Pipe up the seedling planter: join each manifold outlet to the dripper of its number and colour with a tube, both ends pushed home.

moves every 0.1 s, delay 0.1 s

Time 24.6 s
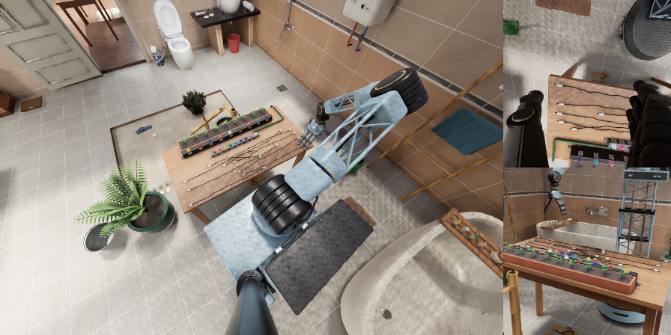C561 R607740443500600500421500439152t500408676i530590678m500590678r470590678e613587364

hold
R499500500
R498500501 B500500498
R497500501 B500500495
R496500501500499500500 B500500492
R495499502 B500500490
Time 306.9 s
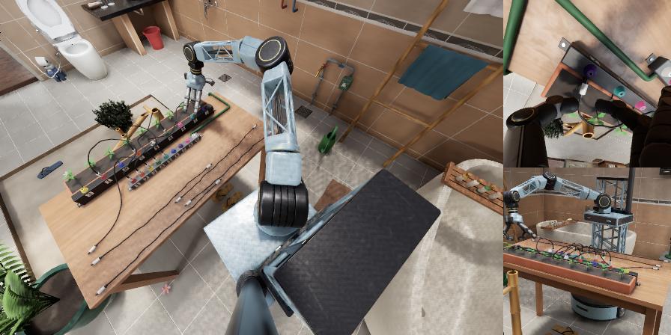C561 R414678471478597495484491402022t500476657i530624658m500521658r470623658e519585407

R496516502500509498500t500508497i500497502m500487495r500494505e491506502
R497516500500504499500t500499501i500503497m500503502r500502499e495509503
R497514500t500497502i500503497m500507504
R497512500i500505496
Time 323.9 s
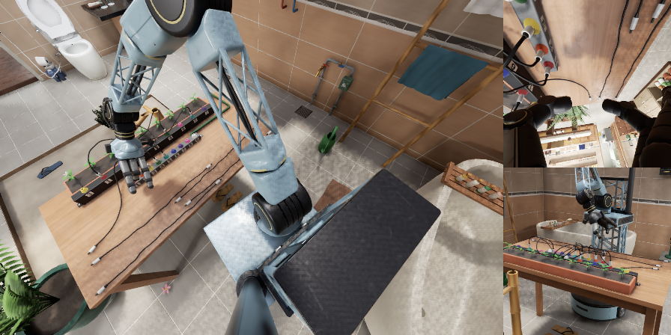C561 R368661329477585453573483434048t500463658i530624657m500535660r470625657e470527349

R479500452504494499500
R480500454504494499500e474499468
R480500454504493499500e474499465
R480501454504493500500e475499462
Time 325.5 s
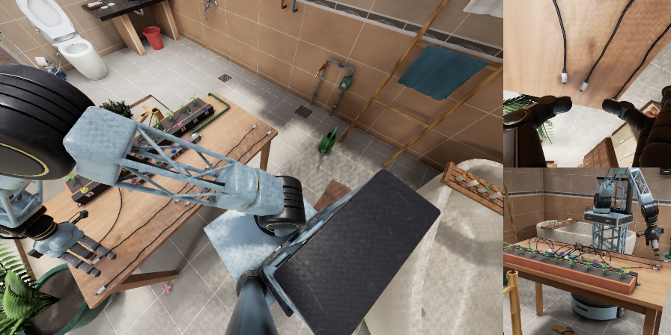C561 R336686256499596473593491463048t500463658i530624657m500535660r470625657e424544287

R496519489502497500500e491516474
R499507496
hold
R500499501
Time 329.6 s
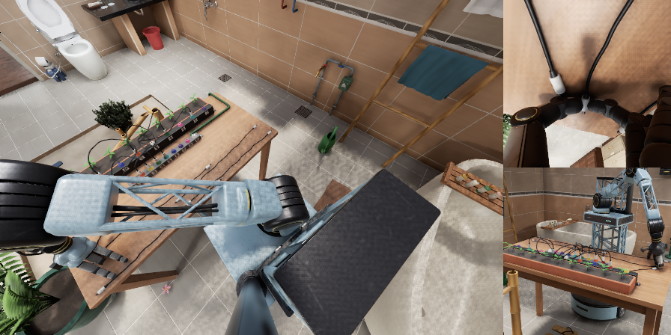C561 R334706252502597476596492474006t500481657i530621660m500510658r470617664e416559265

R500481507500501501500t500519489i500492506m500472481r500493505e509489493
R500473516500501503500t500515492i500492506m500476485r500493504e513481500
R500461526500500509500t500512493i500492505m500481488e522468501
R501452534500498516500t500511494i500492505m500483490r500497502e532459497
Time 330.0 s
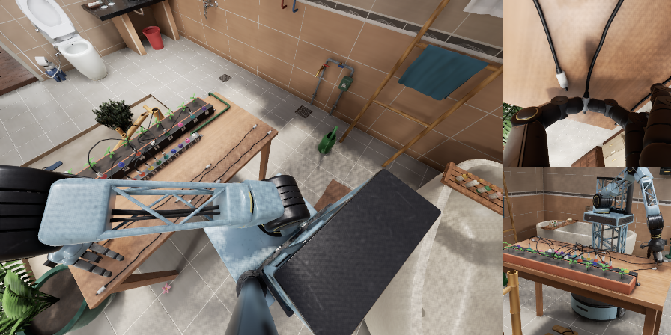C561 R333699254500597476596494473005t500482657i530612667m500510659r470607671e420554263

R501447535502496520500i500492505r500497502e538453501
R501449535505494522500i500492504r500497501e540453514
R500450536508494523500i500494503r500502499
R501449537511494523500t500514492m500479487r500502499
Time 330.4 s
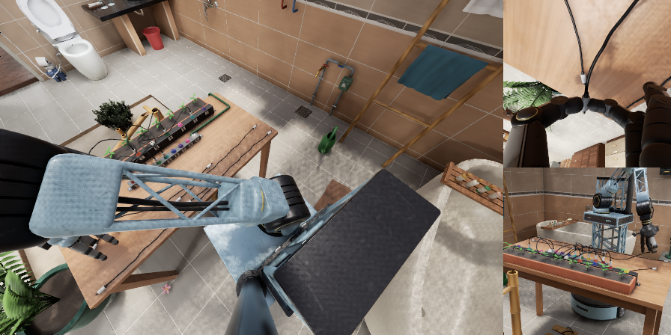C561 R333678268475594478596520479005t500482658i530603673m500510660r470602674e434536265

R501452536514494522500t500516490i500497501m500476484r500499500
R501462533515495518500t500518488i500497501m500473480r500502498
R500469531515496515500t500520486i500497501m500470477
R499470534518497515500t500522485i500497501m500467474
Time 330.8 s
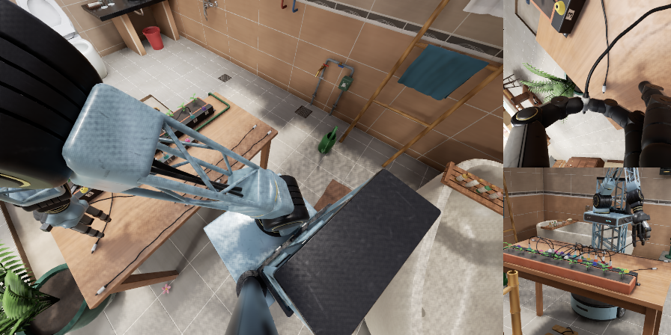C561 R332659284449585491586551493005t500482657i530597675m500510660r470600675e451520276

R499468544523497515500t500523484m500466472
R498470552527498514500t500525483m500464471
R497476555530500511500
R496484556531502508500
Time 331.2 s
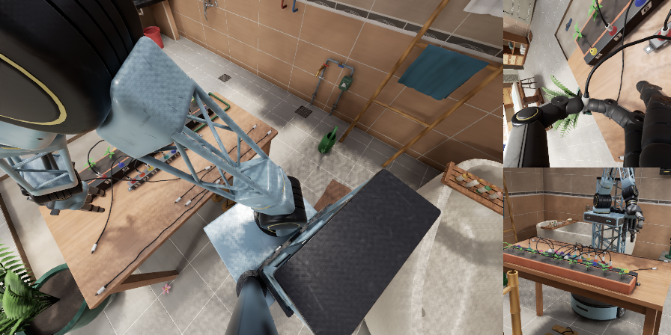C561 R331646302432572513573566516005t500483657i530594676m500510660r470601675e460514287

R496490557532503504500
R496498560532505500500
R495504560532507497500
R494511557530509495500
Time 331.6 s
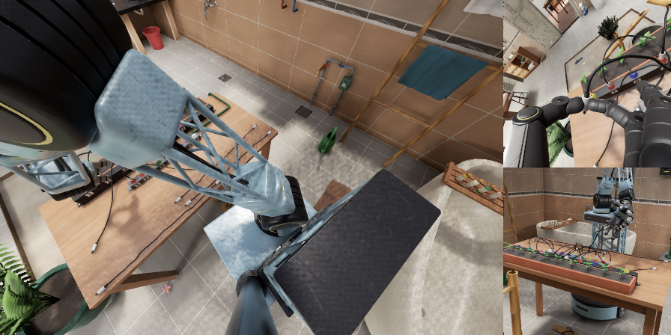C561 R330640327429555544570557542004t500483658i530594676m500511660r470601675e456517281

R494518553528509493500
R495527549526509490500e450543486
R495538542524509488500m500462469e448547504
R495550536522509487500e447552518
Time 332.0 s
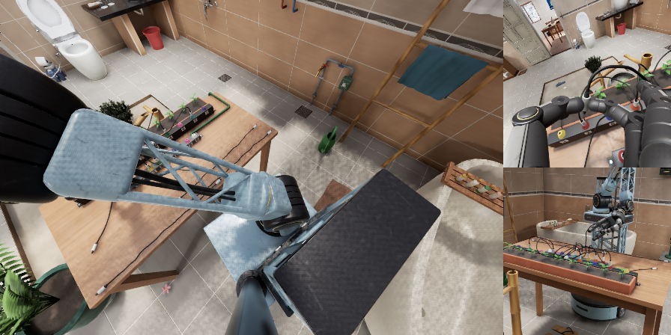C561 R328646350440539570580530552004t500483658i530594676m500511660r470601675e438530274

R497560526515507488500e452554515
R498562515508504490500e460551504
R499549506503502493500e472540492
R500534503e483527492
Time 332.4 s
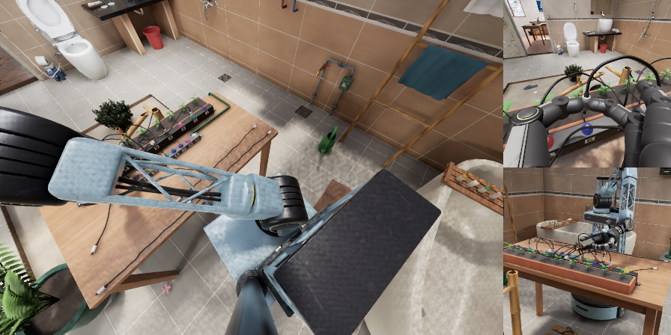C561 R328669362454531583588503548004t500483658i530594676m500511660r470601675e419551279

R500517500
hold
hold
R500500499500500500500
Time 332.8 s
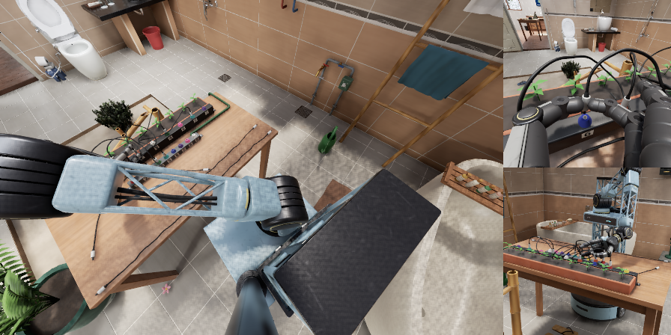C561 R327678363455532583588500547004t500483658i530594676m500511660r470601675e415558277

hold
hold
R500503502504500500500
R500507503507499499500
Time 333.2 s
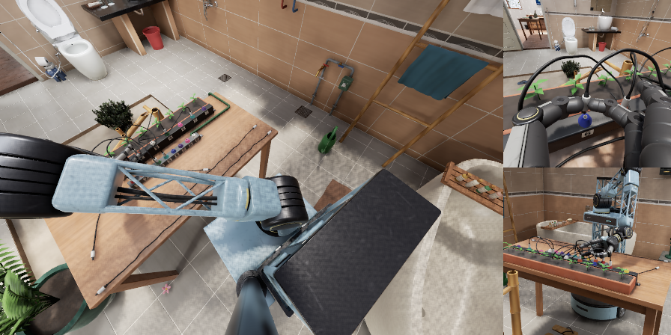C561 R327678363455532583588500548004t500483658i530594676m500511660r470601675e415558277

R500509502
R500509501
R500507500
R499507499
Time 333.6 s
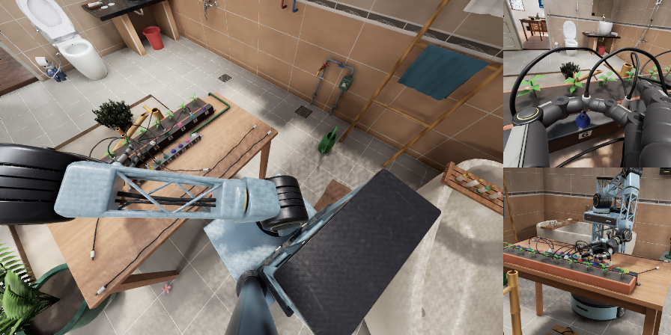C561 R327681364455529584587496549004t500483658i530594676m500511660r470601674e412562276

R499506499
R500506499
R500506499
R500505499
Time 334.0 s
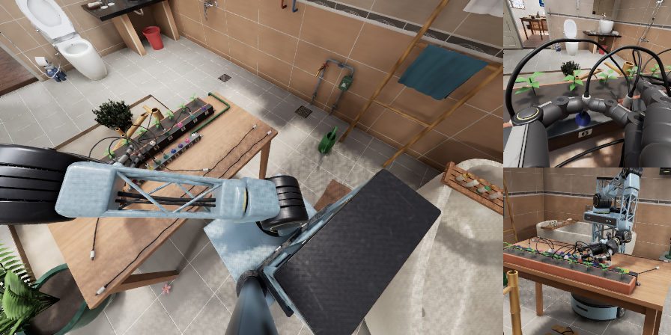C561 R327682364454530584587495549004t500483658i530594676m500511660r470601674e412563276

R499504499
hold
hold
R499503499502502502500
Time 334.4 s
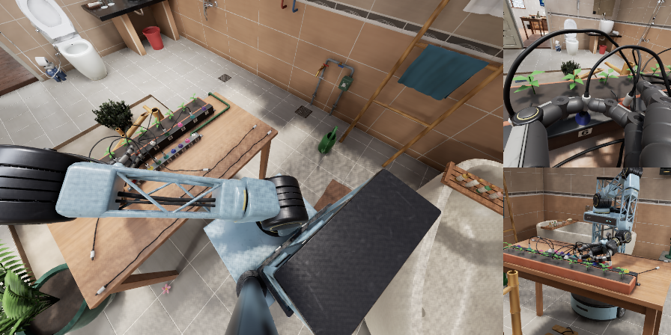C561 R327683364454530584587495549004t500483658i530594676m500511660r470601674e412563276

hold
hold
R500504498
R500505498
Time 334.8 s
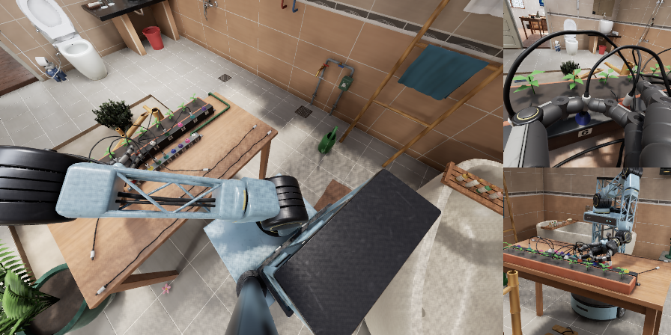C561 R327683364455530584587495549004t500483658i530594676m500511660r470601674e411564276

R500506497
R501507497
R501507496
R502507495
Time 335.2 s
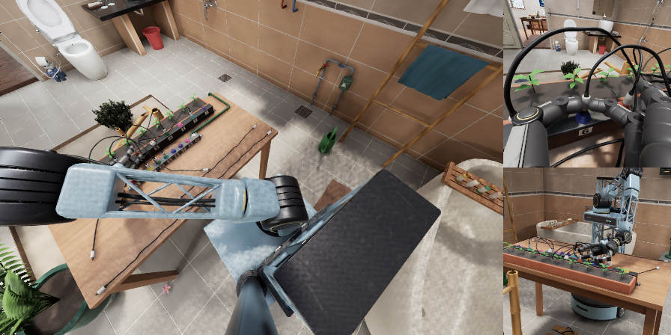C561 R327683363454530584587495549004t500483658i530594676m500510661r470602674e411564276

R501507496
R500507498t500526482m500462468
hold
hold
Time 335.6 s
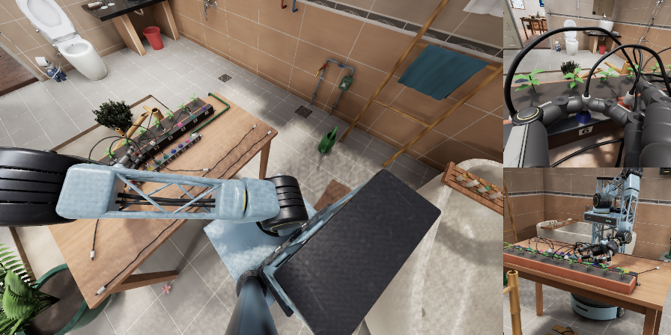C561 R327684363454530584587495549004t500483658i530594676m500510661r470602674e411564276

hold
hold
hold
R501508497
hold
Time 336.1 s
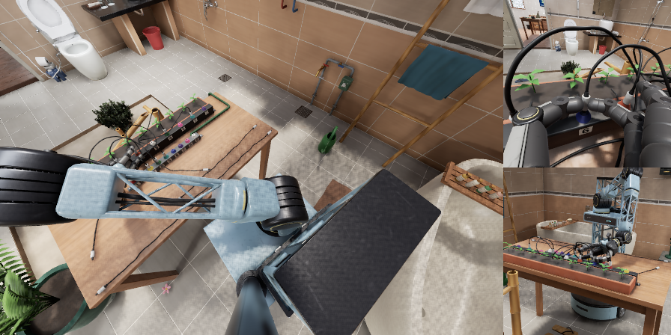C561 R327684363454530584587495549004t500483658i530594676m500510661r470602674e411564276

R502509496
R502509495
R503510494
R503510494
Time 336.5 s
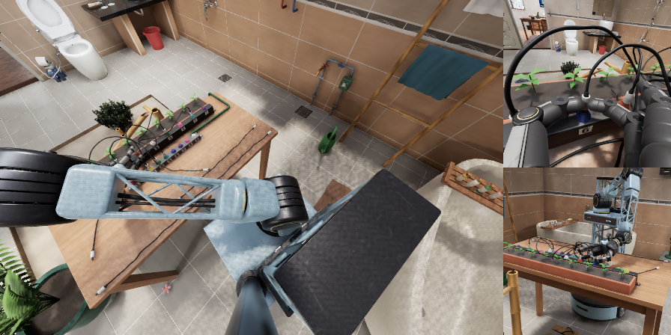C561 R327684363454529584587495549004t500482659i530594676m500510661r470602674e411564275

R502509495
R501507497t500528480m500462466
hold
hold
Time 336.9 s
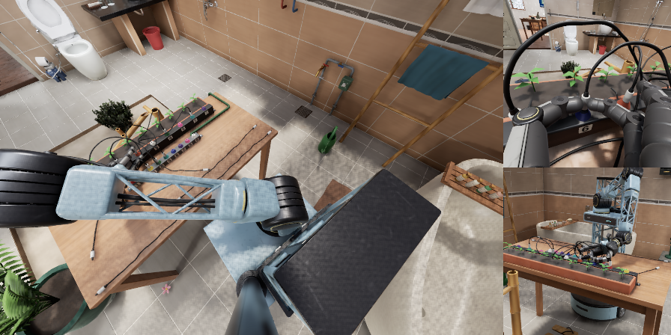C561 R328684363454529584587495549004t500482659i530594676m500509662r470602674e411565275

hold
R501504498t500525482i500503499m500465470r500503498
R500502499t500514490i500514493m500481484r500513492
R500501500t500500498i500519489m500503496r500520485
R500500500t500495499i500521487m500511498r500518487
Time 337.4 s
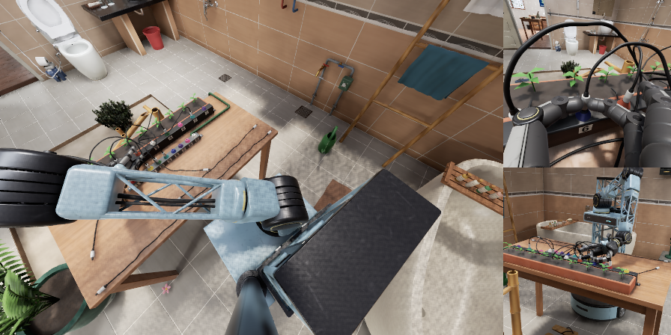C561 R328684363454530584587495549005t500482659i530602673m500510661r470606672e411564275

R500495500t500494499i500518487m500513499r500513489
R499489500501502503500t500494499i500512491m500512501r500511491
R497488500501502504500t500497500i500507494m500504501r500510491
R497490501500502503500t500499500r500511489
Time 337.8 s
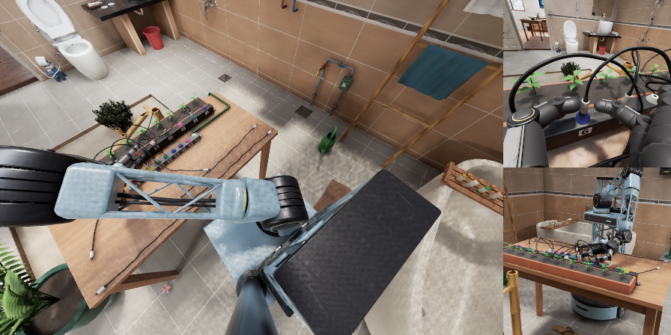C561 R328681363454529584587497549023t500476658i530622659m500522660r470619662e412563275

R498494501500502502500t500501500m500498500r500511488
R500496501r500510489
Rr500509490
Rr500507491
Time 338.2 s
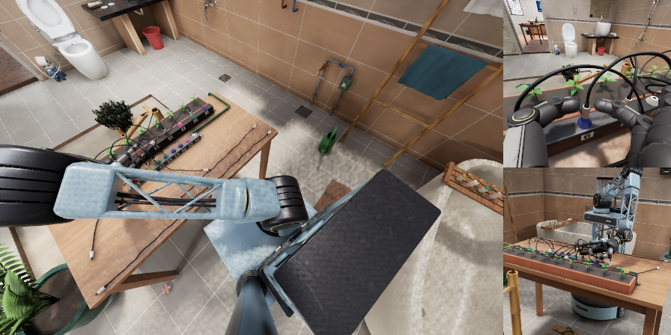C561 R327679363455528585588499547022t500476658i530624657m500521660r470626656e413562275

Rr500506492
Rr500505492
Rr500505493
Rr500505492
Rr500506491
Rr500507490
Rr500507489
Rr500507489
Rr500507489
Rr500504493
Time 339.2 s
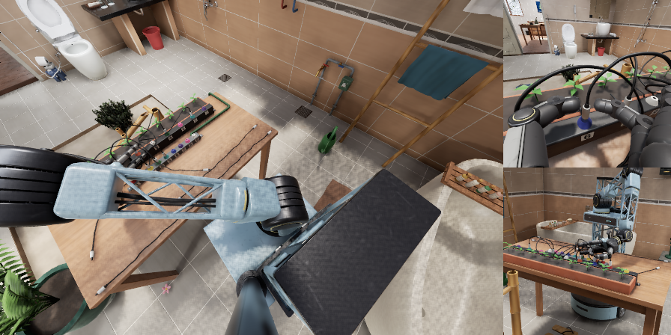C561 R327679364455528585588499547021t500477658i530624657m500521660r470630652e413562275

R502500501t500504500m500496500r500497502
Rt500505500m500495500r500495505
Rm500495500
R501500500t500504500m500495500
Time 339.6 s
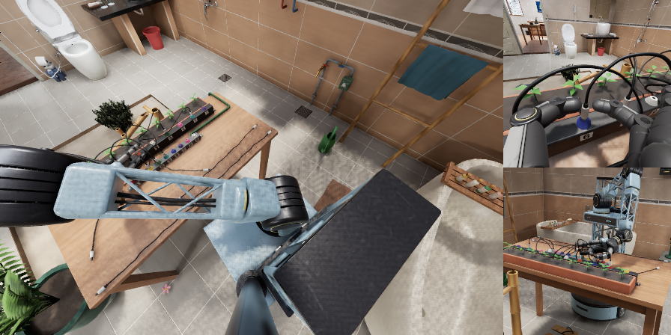C561 R327679364455528585588499547015t500480658i530624657m500518660r470623658e413562275

Rt500503500m500495500r500502498
Rt500503500m500495500
Rt500504500m500495500
Rt500504500m500495500
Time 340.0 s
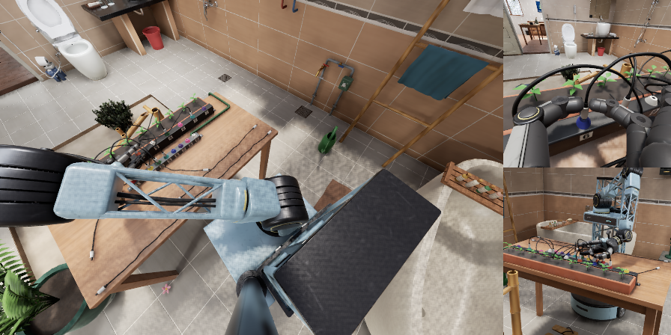C561 R327679364455528585588499547006t500483658i530624657m500512660r470621660e413562275

R501500498t500499500m500495500
R501500495t500506496i500499501m500490494r500502498
R501502495t500516490i500494505m500476483r500499501
R500506497t500525483i500493506m500466471r500496503
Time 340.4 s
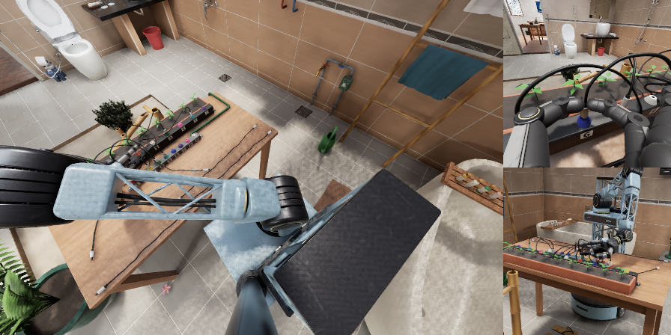C561 R328679363455527585588499547002t500484659i530624658m500509660r470620661e413562275

R500509499t500525482i500492506m500465470r500493505
R501512499i500492506r500492506
R501514498t500525482i500492506m500465471r500492505
R501517497i500492505r500492505
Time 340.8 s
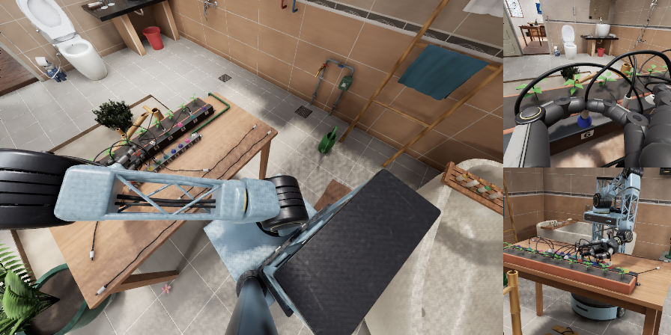C561 R327680363455526585588500547000t500486658i530614665m500508659r470613667e412563274

R501517497i500492505r500492505
R502518497i500492505r500492505
R502515497t500525481i500492505r500492504
R502510497i500492505r500495502
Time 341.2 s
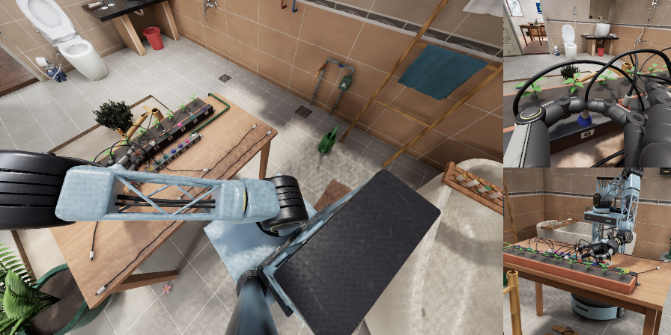C561 R326681363455527585588500547000t500486659i530605671m500508659r470603673e411564275

R502508497i500493504r500497501
Rr500496502
hold
hold
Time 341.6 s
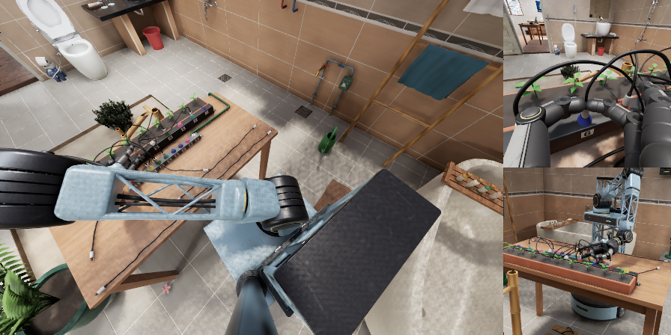C561 R327681363455528585588499547000t500486659i530598675m500508659r470597675e412563275

hold
R501504499
R501500500
R501498500
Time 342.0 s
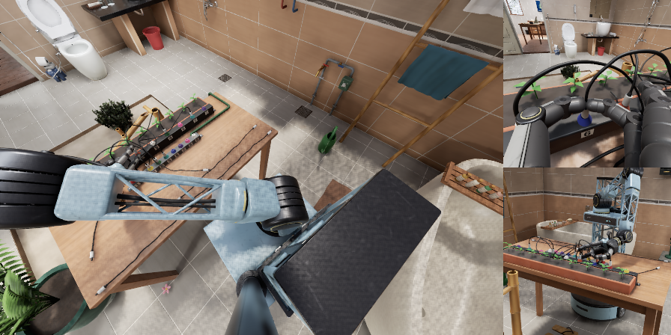C561 R327681363455528585588499547000t500486659i530597676m500508659r470595676e412563275

R501497500
hold
R501497500
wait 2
R501498500t500521484i500502499m500469475r500502499
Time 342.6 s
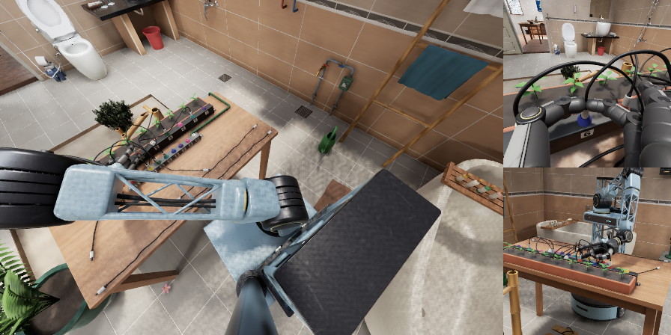C561 R328680363455528585588499547000t500486659i530597676m500508660r470595676e413563274

R501499500t500506493i500513493m500489490r500514492
R501498500t500486499i500517490m500516499r500523486
R501497499t500478500i500523484m500527501r500519488
R501495498t500475501i500516487m500530502r500519486
R502494496t500484501i500509492m500518502r500517486
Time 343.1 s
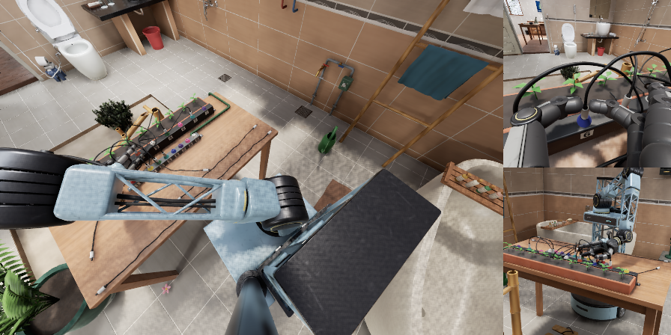C561 R328680363455528585588499547018t500477657i530613666m500518658r470613666e413563274

R507488487499499500500t500493500i500505495m500506500r500515486
R514480476499498499500t500499500r500510490
R520468466497498500500t500501500m500499500e527461490
R523458463495500502500r500506493e536452492
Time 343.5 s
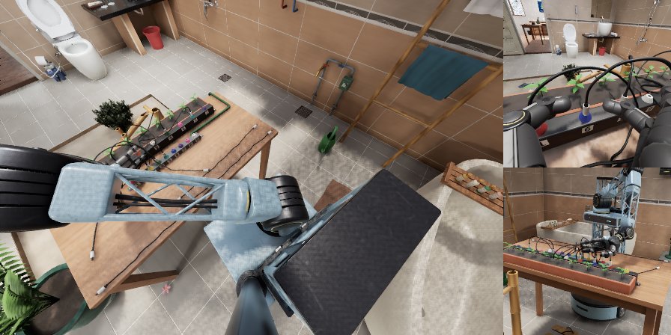C561 R330675358453528584587500549050t500462658i530623658m500536660r470627655e416557272

R522447472491506507500r500504495
R521443482487512510500r500503496
R529449496484518510500r500504496
R543459505482521508500r500501499
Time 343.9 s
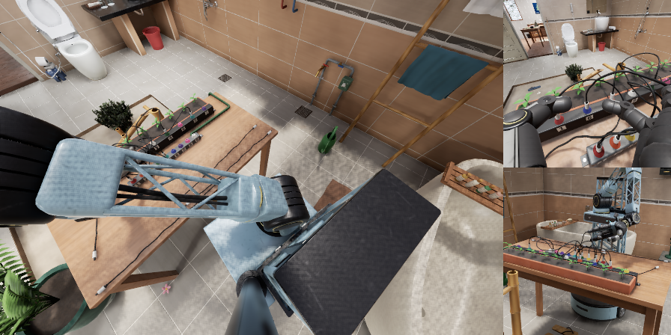C561 R339655346456534583590514542048t500463658i530624657m500535660r470627655e433536271

R553473511480522507500r500499501
R558484512479523506500r500498502
R559492513479524505500r500499501
R558496512479524505500
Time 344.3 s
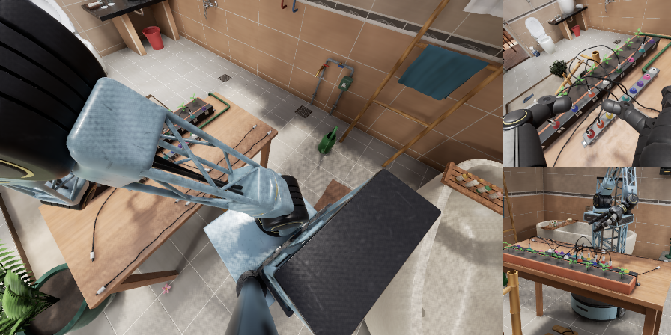C561 R360643348475553581595532508048t500463658i530624657m500535660r470625657e452519279

R557498513479524505500
R555500513479525505500
R553505512479525505500
R552509512479525505500r500499500
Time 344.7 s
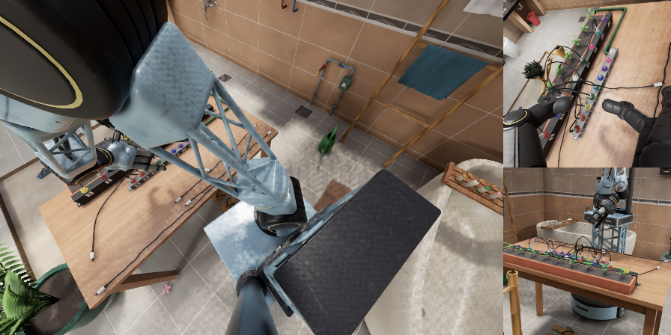C561 R384642352495574568587536467048t500463658i530624657m500535660r470625657e468510288

R551514512480526505500
R550518513481526504500r500500499
R547525512481527503500r500505496
R545530512481527503500r500505496
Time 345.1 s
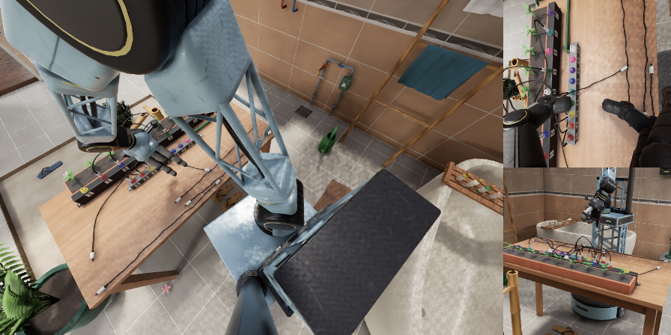C561 R405648356509589544566528430048t500463658i530624657m500535660r470620661e478506296

R543536512482528502500
R541541511483528500500
R538547510484528499500e475516536
R534550510485526499500e472520540
